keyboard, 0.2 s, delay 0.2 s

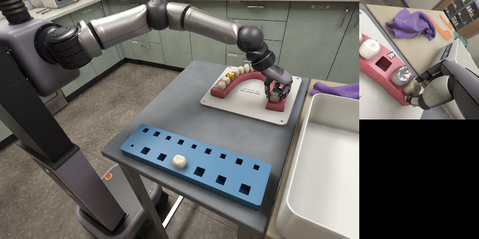R 246 423 530, -3 100 0, 89 2 -45, 15, tips 14 20 105, 13 57 106, 6 38 53, -9 36 47. Base. Camera 477, -9 67 74, 99 13 0

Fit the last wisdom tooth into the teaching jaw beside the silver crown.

> r12 z12 thumb -1 -6 0 index 0 7 0 middle 0 -1 4 ring 0 -1 3
